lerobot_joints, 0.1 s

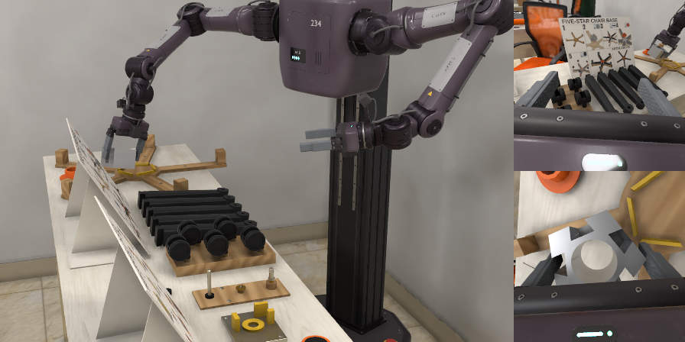R joints 87 82 -113 98 -52 -18 13, 453 -494 94, 26 -19 -95, -96 -3 -26, 105. L joints 7 109 -68 129 42 31 -115, 380 240 280, 61 -78 -15, -79 -61 -2, 110. Torso joints 751. Base. Camera 1559 1368 735, -64 -71 -31, -74 67 0
{"right_j1.pos": 87.3, "right_j2.pos": 81.9, "right_j3.pos": -113.2, "right_j4.pos": 98.0, "right_j5.pos": -51.8, "right_j6.pos": -18.4, "right_j7.pos": 12.5, "right_grip.pos": 95, "left_j1.pos": 6.9, "left_j2.pos": 109.3, "left_j3.pos": -68.4, "left_j4.pos": 129.4, "left_j5.pos": 41.5, "left_j6.pos": 31.1, "left_j7.pos": -115.4, "left_grip.pos": 100, "t1.pos": 750.7, "forward.pos": 0.0, "left.pos": 0.0, "turn_left.pos": 0.0}

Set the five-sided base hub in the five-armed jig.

{"right_j1.pos": 87.4, "right_j2.pos": 81.9, "right_j3.pos": -112.8, "right_j4.pos": 98.0, "right_j5.pos": -53.0, "right_j6.pos": -18.2, "right_j7.pos": 14.1, "right_grip.pos": 85, "left_j1.pos": 6.9, "left_j2.pos": 109.3, "left_j3.pos": -68.4, "left_j4.pos": 129.4, "left_j5.pos": 41.5, "left_j6.pos": 31.1, "left_j7.pos": -115.4, "left_grip.pos": 100, "t1.pos": 750.9, "forward.pos": 0.0, "left.pos": 0.0, "turn_left.pos": 0.0}
